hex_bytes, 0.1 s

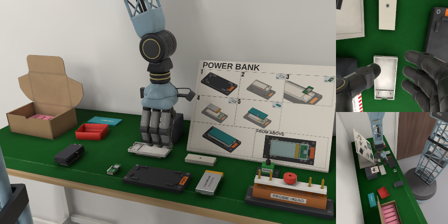R -39 463 970, -1 100 0, -38 -1 -93, 39, tips 0 -33 176, 30 30 178, 0 30 178, -30 30 178. Camera 540, -2 37 93, 100 5 0

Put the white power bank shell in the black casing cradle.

7FF801810800800800BE7800800800800800800800800800800800800
